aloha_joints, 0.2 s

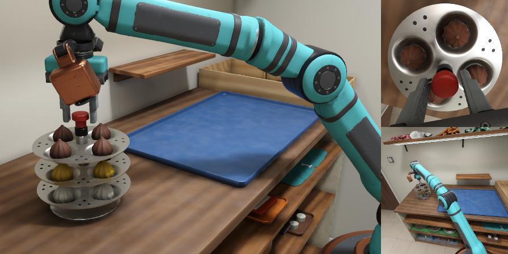R joints -60 36 42 0 102 -73, 524 795 201, 0 0 -100, -74 -68 0, 43. Camera -189 1239 492, 63 -69 -35, -73 -69 3
[-1.044, 0.632, 0.729, -0.003, 1.772, -1.270, 0.39]

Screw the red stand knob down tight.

[-1.043, 0.632, 0.728, 0.000, 1.775, -1.807, 0.39]
